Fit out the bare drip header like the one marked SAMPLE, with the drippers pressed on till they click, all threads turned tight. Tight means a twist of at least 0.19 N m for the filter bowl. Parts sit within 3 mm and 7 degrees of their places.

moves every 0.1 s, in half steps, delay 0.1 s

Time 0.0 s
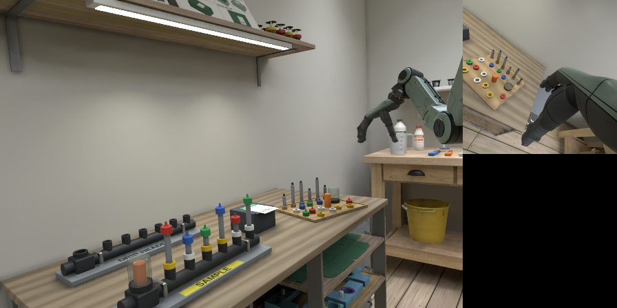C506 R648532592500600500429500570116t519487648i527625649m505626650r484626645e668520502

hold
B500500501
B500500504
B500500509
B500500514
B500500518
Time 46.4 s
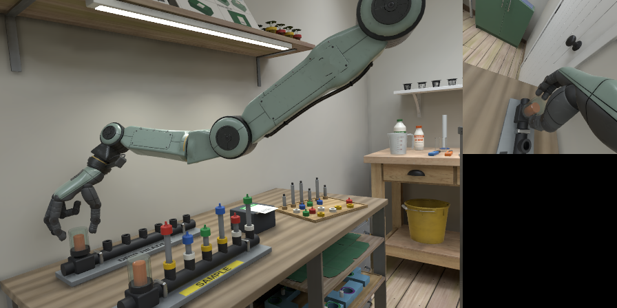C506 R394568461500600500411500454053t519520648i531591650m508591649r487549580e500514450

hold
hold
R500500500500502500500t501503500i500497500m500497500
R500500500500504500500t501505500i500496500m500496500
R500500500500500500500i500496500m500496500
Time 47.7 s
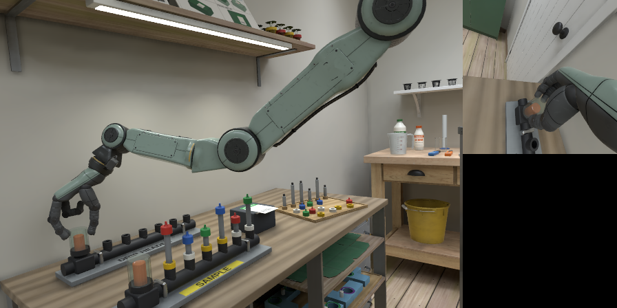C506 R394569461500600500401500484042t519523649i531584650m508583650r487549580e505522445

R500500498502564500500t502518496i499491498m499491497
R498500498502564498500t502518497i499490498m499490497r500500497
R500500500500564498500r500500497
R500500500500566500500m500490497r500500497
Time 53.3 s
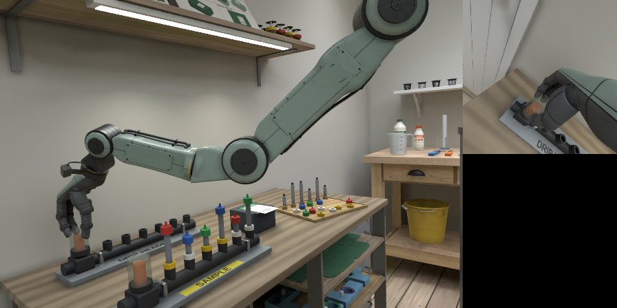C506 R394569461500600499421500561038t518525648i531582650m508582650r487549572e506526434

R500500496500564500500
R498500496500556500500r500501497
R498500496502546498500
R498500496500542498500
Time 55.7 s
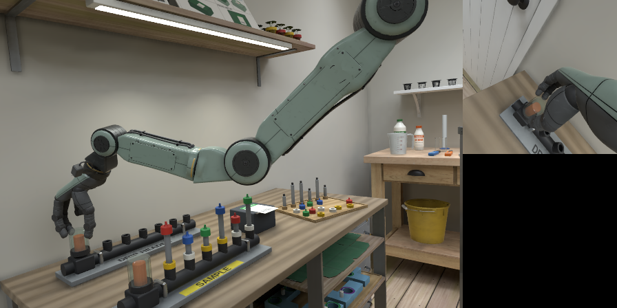C506 R394569461500600501406500535053t519520648i531592650m508592649r487549578e507527436

R500500502498438500500
R502502502498438500500
R500500502498436500500
R500500500498436500500
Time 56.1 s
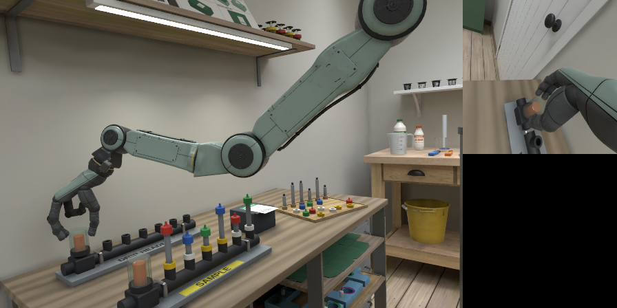C506 R394569461500600501401500487052t519520649i531592650m508592650r487548580e506524443

R500500500498442500500
R502500500498464500500
hold
hold
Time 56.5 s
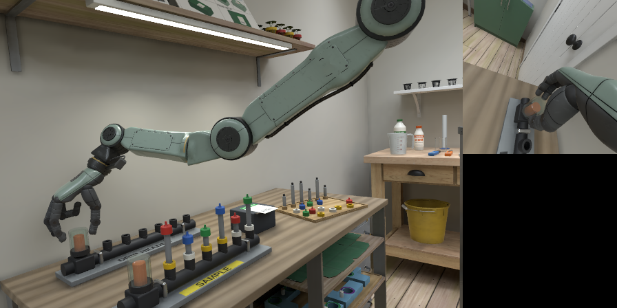C506 R394569461499600500411500454052t519520649i531592650m508592650r487548580e500515450

hold
R500500500500502498500t500502500i500498500m500499500
R500500500500504498500t500505500i500494500m500495500
R500500500500502500500
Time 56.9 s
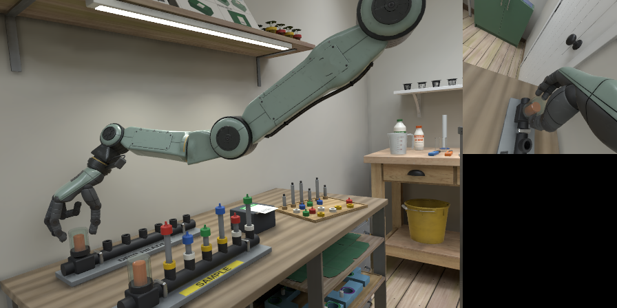C506 R394569461500600500411500455051t519521649i531590650m508591650r487548580e500514450

R500500500500498500500t500504500i500494500m500495500
R500500500t500499500i500494500m500496500
R500500500500502500500i500494500m500496500
R500500500500526500500i500499500m500496500
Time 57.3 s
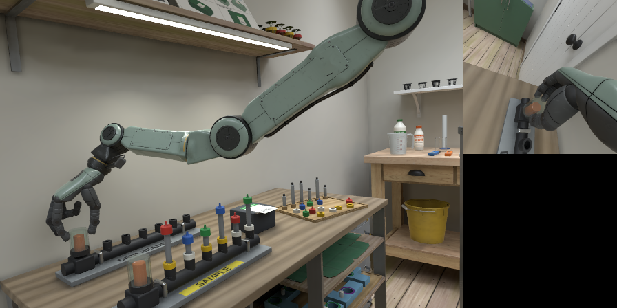C506 R394569461500600500411500455042t519523649i531583650m508584650r487548580e500514450

R500502500500550500500m500495500
R502500500500562500500t501504500i499496499m500499500
R502500500500564500500t501512498i499492498m500496498r500500498
R500500502502564500500t502518497i499489498m500492497r500500496
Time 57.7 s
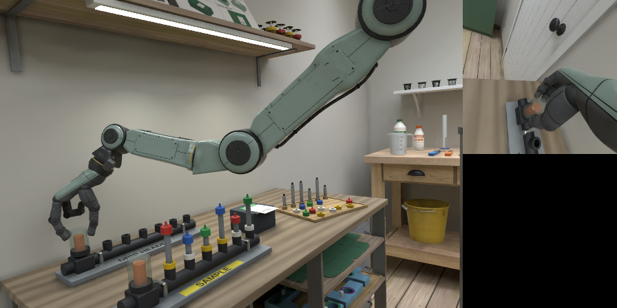C506 R394569461500600500400500491040t519524649i531582650m508584650r487548580e505522445

R500500500502564500500t501519496i499489497m499490496
R500500500502564500500i498488497m499490497r500500496
R500500500502564500500t502519496r500500497
R502500500500564500500r500500497
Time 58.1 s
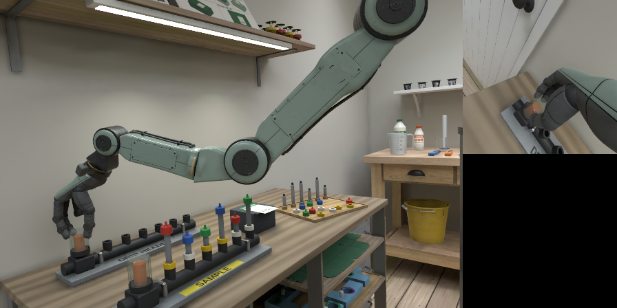C506 R394569461500600500408500539037t519525648i531581650m508582650r487549575e507527437

R502500500500566500500r500501497
R502500500502566498500
R502500498502564498500r500501497
R500500498500556500500
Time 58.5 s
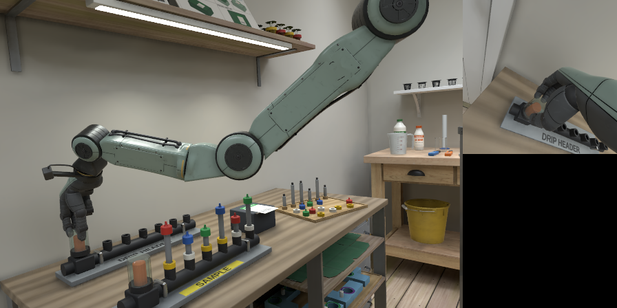C506 R394569461500600500439500579037t519525648i531581650m508582650r487549571e503523431

R500500498500546500500r500501497
R502500498500540498500
R500500498500540498500
R500500498500534498500r500501499
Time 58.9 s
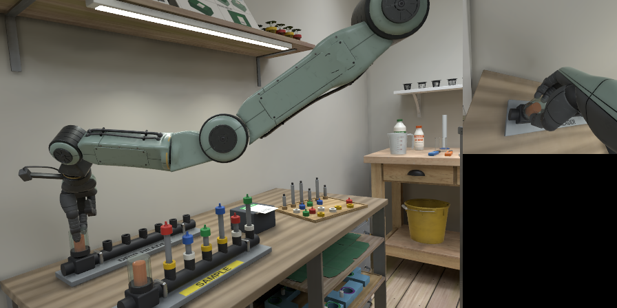C506 R394570461500600500470500595037t519525648i531581650m508582650r487551568e495513428

R502500498500518500500
hold
hold
Rt501512498i499492498m500494498
R500500496498496498500t500503500i500498500m500498500
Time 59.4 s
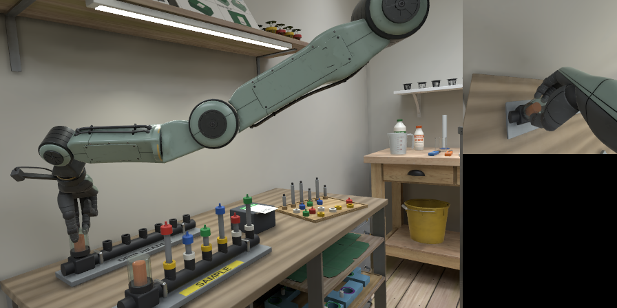C506 R394569461500600501482499598037t519526648i531581650m508583650r487551567e490505427

R500500496498494498500t500499500i500501500m500501500
R500500498500492500500
R500500498500476500500t500499500
R500500498500460500500t500499500i500500499m500501500
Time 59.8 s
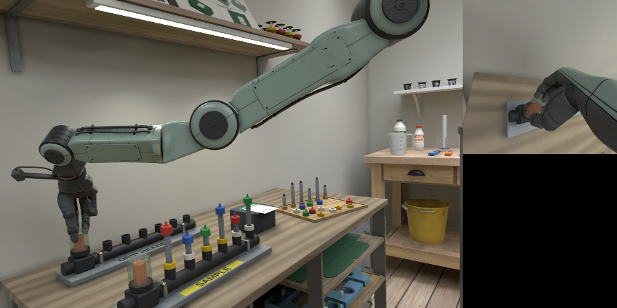C506 R394569461500600501479500598041t519524648i531583650m508585650r487551567e491507427

R500500498500454500500t500496500i500503500m500503500
R500500498498452500500t500494500i500509500m500508500r500498505
R500500500498446500500t500496500i499509500m500508499r500499506
R500502502500440502500t500499500i500505499m501504499r500499508
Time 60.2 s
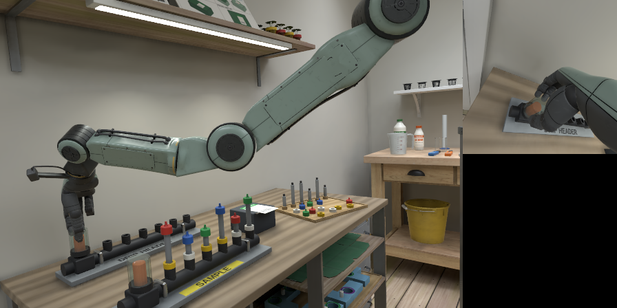C506 R394569461501600500448500585049t519521648i531587650m508589650r487551568e499519429

R500502502500436502500t500502500i500500499m501500500r500499507
R502500502498436500500i500499500r500499505
R502500500498438500500r500499503
R500500500498438502500
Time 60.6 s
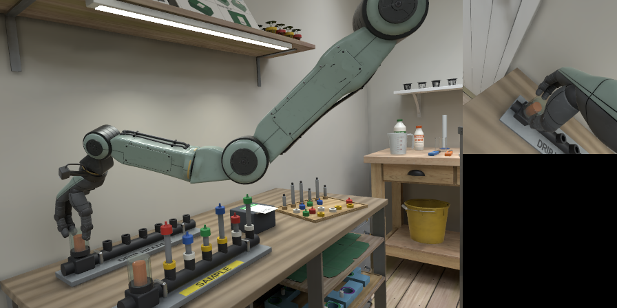C506 R394569461501600501414500551053t519520648i531592649m509592650r487549578e506526434

R500500502498438500500r500500501
R500500502498438500500r500500501
R500500502498438500500
R500500502498438500500
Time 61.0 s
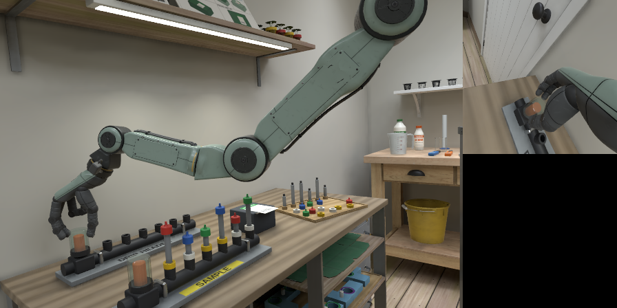C506 R394569461500600501400500505052t519521649i531592650m509592650r487549579e507526441

R500500502498436500500
R500500500498442500500
R502498500498464500500
hold
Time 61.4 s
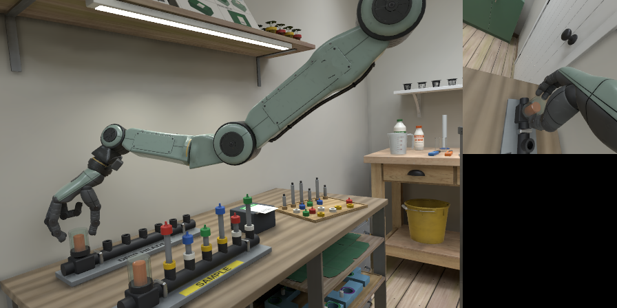C506 R394570461500600501409500459052t519521649i531592650m509592650r487548580e501516449

hold
hold
R500502500500502500500t500501500i500499500m500498500
R500502502500504500500t500505500i500495500m500495500
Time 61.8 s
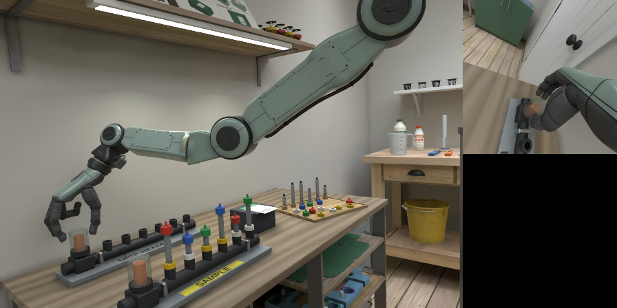C506 R395569461500600500411500454052t519521649i531592650m509592650r487548580e500514450

R500500500500502500500m500495500
R500498500500498500500t500504500i500495500m500495500
Rt500499500i500495500m500495500
R498500500500504500500m500495500
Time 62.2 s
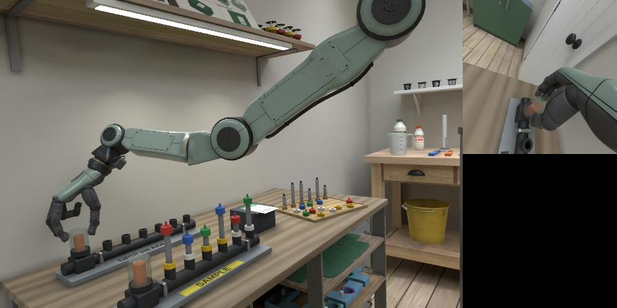C506 R395569461500600500411500455043t519524649i531587650m509586650r487548580e500515450

R498500500500526500500i500499500m500495500
R500500500500550500500t500501500m500499500
R502500498500560500500t501509499i500497500m499497499r500500499
R502500498500562500500t502516497i499493498m499494497r500500496
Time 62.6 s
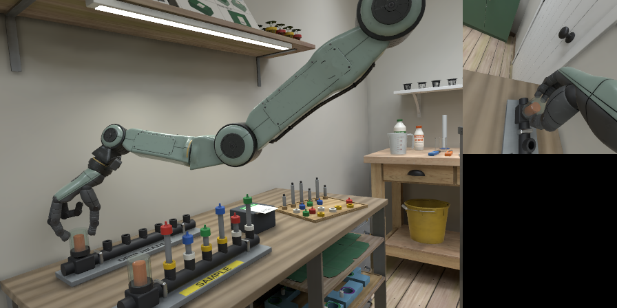C506 R394569461500600500404500473042t519522649i531584650m509583650r487548580e503520447

R500500500500564500500t503520496i499491498m499490496
R500500498502566500500r500500496
R500500498502566500500t503519496i499491498m500490497r500500497
R500500498502564500500r500500497
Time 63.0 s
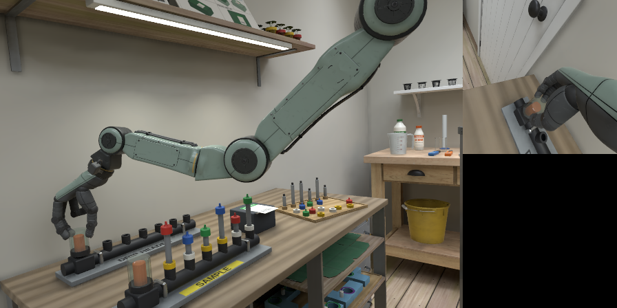C506 R394570461500600500402500522039t519525648i531583650m508583650r487549576e507527439

R498500498502564498500r500501497
R498500498500566498500
R498500498500566500500r500501497
R498500498502564498500
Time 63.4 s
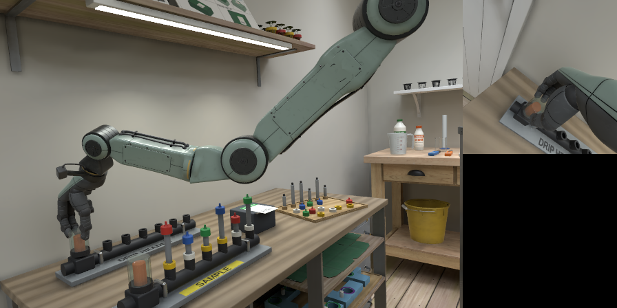C506 R395570461500600499425500566039t519525648i531583650m508583650r487549572e504525433

R498500496502556498500r500501497
R498500496502546500500
R498500498500540500500
R498500498500540498500r500501499
